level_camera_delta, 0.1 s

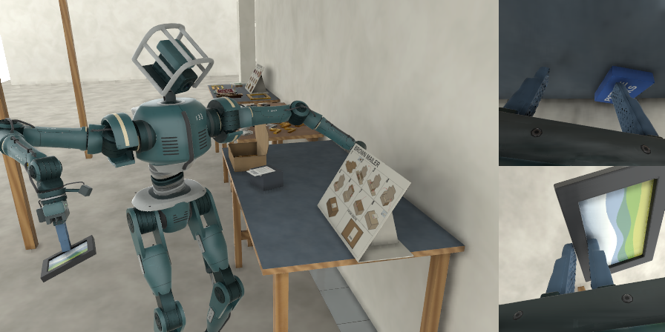R -499 557 941, 18 95 -24, 34 -29 -89, 16. L 552 719 1630, 50 86 -7, 21 -4 98, 74. Base. Camera 1567, -1 34 94, 100 2 0

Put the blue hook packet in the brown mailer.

R500499500500500500484 L501480506498500496500 B500500500
